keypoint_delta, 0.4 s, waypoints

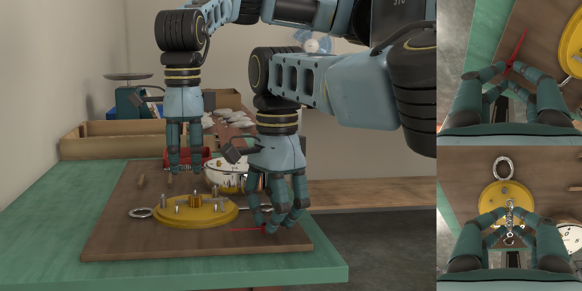R -59 193 770, 0 100 1, -4 -1 100, 9, tips 19 -12 131, 19 13 131, -19 14 131, -19 -11 131. L 81 254 658, 0 100 0, -49 0 87, 8, tips 19 12 130, 19 -12 130, -19 -7 131, -19 4 131. Base. Camera 290, 0 21 98, 100 2 0

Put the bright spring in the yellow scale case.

R518534460499499506498500488t500508497i500487495m500486494r500513494 L500500499504500494496500508t500492497i500512494m500512494r500487493 B500500500
